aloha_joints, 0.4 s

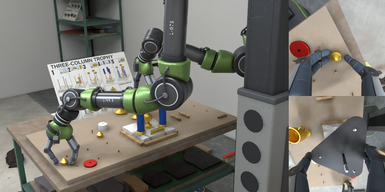R joints -45 7 102 -28 -80 -136, 449 75 190, 0 0 -100, -100 2 0, 125, tips 0 -71 146, 12 71 147, -12 71 147. L joints 31 -4 90 -20 -49 -148, 422 456 36, 0 0 -100, 58 81 0, 36, tips 0 27 146, 12 -26 147, -12 -26 147. Torso joints 781. Base. Camera -659 840 638, 78 -54 -32, -58 -82 -4
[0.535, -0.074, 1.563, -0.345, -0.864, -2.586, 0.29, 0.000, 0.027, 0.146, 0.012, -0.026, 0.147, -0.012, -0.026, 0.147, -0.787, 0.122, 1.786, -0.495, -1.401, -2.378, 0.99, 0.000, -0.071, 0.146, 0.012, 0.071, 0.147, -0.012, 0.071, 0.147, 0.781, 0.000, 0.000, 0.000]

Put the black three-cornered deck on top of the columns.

[0.535, -0.074, 1.563, -0.345, -0.864, -2.586, 0.28, 0.000, 0.027, 0.146, 0.012, -0.026, 0.147, -0.012, -0.026, 0.147, -0.786, 0.118, 1.768, -0.495, -1.382, -2.369, 0.88, 0.000, -0.055, 0.150, 0.012, 0.056, 0.151, -0.012, 0.055, 0.151, 0.781, 0.000, 0.000, 0.000]
